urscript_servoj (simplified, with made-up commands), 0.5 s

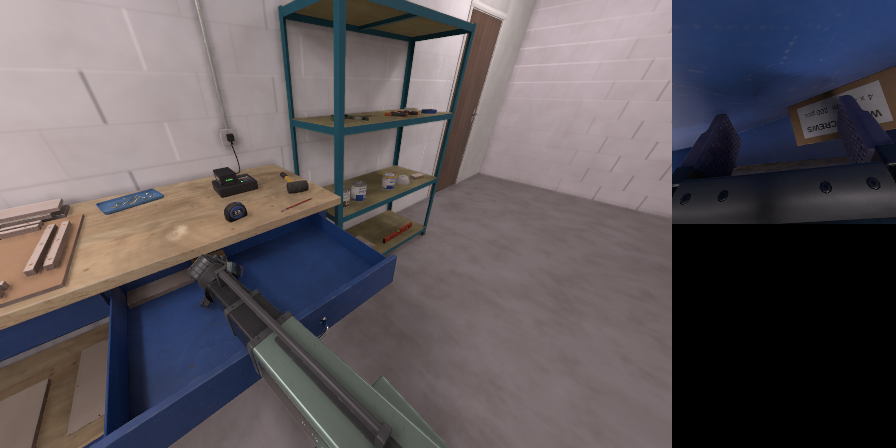R joints -9 87 87 -30 -54 55, 734 29 775, 64 -32 -70, 54 83 12, 94. Torso joints 433. Base. Camera 22 111 1337, 65 -55 -52, -65 -76 0
servoj([-0.1522, 0.087, 0.087, -0.5266, -0.9511, 0.9530])
rq_move(0)
set_torso([0.433])
set_base([0.000, 0.000, 0.0000])

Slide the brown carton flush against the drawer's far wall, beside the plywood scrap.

servoj([-0.2022, 0.082, 0.082, -0.5961, -1.0138, 1.0866])
set_base([0.000, 0.000, 0.0015])
